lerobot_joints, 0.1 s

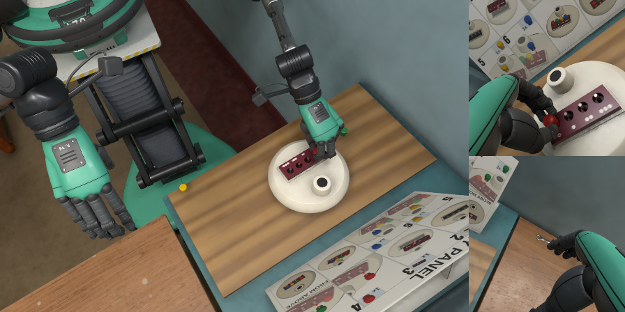R joints 79 23 -60 105 -134 104 -117, 501 -20 341, 0 0 -100, 100 0 0, 96, tips 15 -12 123, 21 106 124, 4 106 125, -13 107 122, -28 104 102. L joints -10 45 7 115 31 -61 25, 448 377 78, 6 -1 -100, -99 -15 -6, 9, tips 15 -36 124, 23 -60 125, 5 -61 125, -10 -42 56, -22 -42 51. Torso joints 320. Base. Camera 805 133 863, -48 7 -88, 38 92 -13
{"right_j1.pos": 79.4, "right_j2.pos": 23.5, "right_j3.pos": -59.5, "right_j4.pos": 105.0, "right_j5.pos": -133.7, "right_j6.pos": 103.7, "right_j7.pos": -116.8, "right_grip.pos": 100, "right_thumb_x.pos": 15.0, "right_thumb_y.pos": -11.9, "right_thumb_z.pos": 123.1, "right_index_x.pos": 21.1, "right_index_y.pos": 105.6, "right_index_z.pos": 124.2, "right_middle_x.pos": 4.0, "right_middle_y.pos": 106.2, "right_middle_z.pos": 125.3, "right_ring_x.pos": -12.5, "right_ring_y.pos": 106.7, "right_ring_z.pos": 121.6, "right_little_x.pos": -28.1, "right_little_y.pos": 104.3, "right_little_z.pos": 102.2, "left_j1.pos": -10.5, "left_j2.pos": 45.3, "left_j3.pos": 6.7, "left_j4.pos": 114.7, "left_j5.pos": 31.1, "left_j6.pos": -60.6, "left_j7.pos": 24.6, "left_grip.pos": 9, "left_thumb_x.pos": 14.8, "left_thumb_y.pos": -36.3, "left_thumb_z.pos": 123.7, "left_index_x.pos": 23.4, "left_index_y.pos": -60.0, "left_index_z.pos": 124.9, "left_middle_x.pos": 5.2, "left_middle_y.pos": -60.5, "left_middle_z.pos": 124.5, "left_ring_x.pos": -9.9, "left_ring_y.pos": -42.4, "left_ring_z.pos": 56.1, "left_little_x.pos": -22.0, "left_little_y.pos": -41.6, "left_little_z.pos": 51.4, "t1.pos": 319.9, "forward.pos": 0.0, "left.pos": 0.0, "turn_left.pos": 0.0}

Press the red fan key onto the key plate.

{"right_j1.pos": 79.4, "right_j2.pos": 23.4, "right_j3.pos": -59.6, "right_j4.pos": 104.8, "right_j5.pos": -133.7, "right_j6.pos": 103.7, "right_j7.pos": -116.9, "right_grip.pos": 100, "right_thumb_x.pos": 14.9, "right_thumb_y.pos": -11.9, "right_thumb_z.pos": 123.1, "right_index_x.pos": 21.1, "right_index_y.pos": 105.6, "right_index_z.pos": 124.3, "right_middle_x.pos": 3.9, "right_middle_y.pos": 106.2, "right_middle_z.pos": 125.3, "right_ring_x.pos": -12.6, "right_ring_y.pos": 106.7, "right_ring_z.pos": 121.6, "right_little_x.pos": -28.2, "right_little_y.pos": 104.3, "right_little_z.pos": 102.2, "left_j1.pos": -10.3, "left_j2.pos": 45.0, "left_j3.pos": 6.1, "left_j4.pos": 113.8, "left_j5.pos": 30.8, "left_j6.pos": -59.9, "left_j7.pos": 24.4, "left_grip.pos": 0, "left_thumb_x.pos": 16.6, "left_thumb_y.pos": -59.6, "left_thumb_z.pos": 114.3, "left_index_x.pos": 21.4, "left_index_y.pos": -47.4, "left_index_z.pos": 119.9, "left_middle_x.pos": 5.8, "left_middle_y.pos": -49.0, "left_middle_z.pos": 118.6, "left_ring_x.pos": -9.9, "left_ring_y.pos": -42.6, "left_ring_z.pos": 55.8, "left_little_x.pos": -21.3, "left_little_y.pos": -40.8, "left_little_z.pos": 52.2, "t1.pos": 319.8, "forward.pos": 0.0, "left.pos": -0.1, "turn_left.pos": 0.0}
